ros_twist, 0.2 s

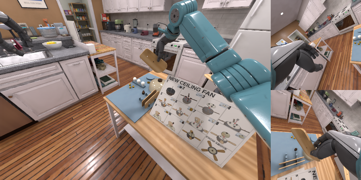R 687 -130 360, -2 9 -100, 100 0 -2, 0, tips 16 36 124, 22 51 121, 4 51 120. L 507 387 463, 34 1 -94, -94 -5 -34, 33, tips 15 -23 124, 21 -71 125, 4 -71 125. Base. Head 0 39. Camera 173 0 545, 78 0 -63, 0 -100 0

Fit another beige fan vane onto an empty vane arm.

right_twist: {linear: {x: -0.121, y: -0.178, z: 0.010}, angular: {x: 0.71, y: 0.28, z: -0.71}}
right_gripper: {position: 0.000}
right_thumb: {thumb_x: 0.000, thumb_y: 0.000, thumb_z: 0.000}
right_index: {index_x: 0.000, index_y: 0.000, index_z: 0.000}
right_middle: {middle_x: 0.000, middle_y: 0.000, middle_z: 0.000}
left_twist: {linear: {x: 0.000, y: 0.000, z: 0.000}, angular: {x: 0.00, y: 0.00, z: 0.00}}
left_gripper: {position: 0.033}
left_thumb: {thumb_x: 0.000, thumb_y: 0.000, thumb_z: 0.000}
left_index: {index_x: 0.000, index_y: 0.000, index_z: 0.000}
left_middle: {middle_x: 0.000, middle_y: 0.000, middle_z: 0.000}
cmd_vel: {linear: {x: 0.000, y: 0.000}, angular: {z: 0.00}}
head: {pan: 0.00, tilt: 0.00}
